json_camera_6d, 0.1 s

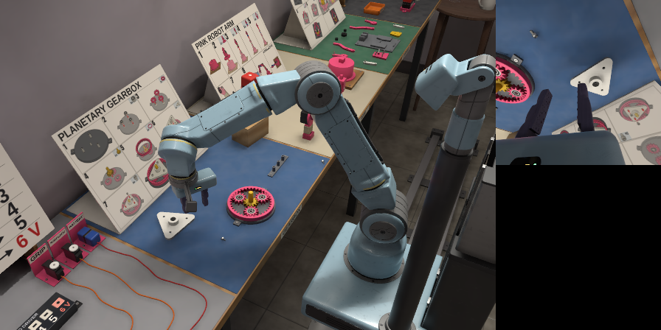R -151 106 1179, 2 78 62, -88 31 -37, 42. Base. Camera 900, -1 -78 -62
{"arm": {"position": [-0.151, 0.106, 1.179], "rotation": [0.483, 0.536, -0.692, -0.875, 0.314, -0.368], "gripper": 0.042}, "base": [0.000, 0.000, 0.000]}

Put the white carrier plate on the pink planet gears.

{"arm": {"position": [-0.188, 0.105, 1.190], "rotation": [0.564, 0.507, -0.652, -0.826, 0.361, -0.433], "gripper": 0.042}, "base": [0.000, 0.000, 0.000]}
